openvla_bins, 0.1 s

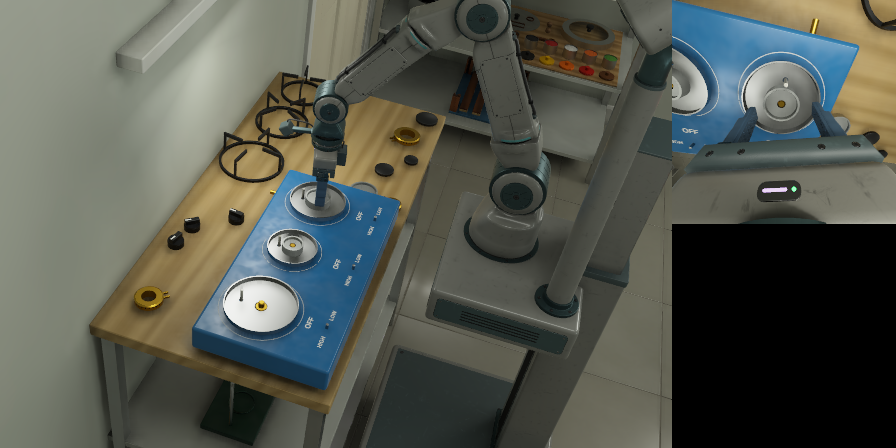R -33 -79 1799, -11 74 66, 3 -66 75, 79. Base. Camera 1246, 11 -74 -66

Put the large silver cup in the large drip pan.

138 121 136 129 119 120 183 128 128 128
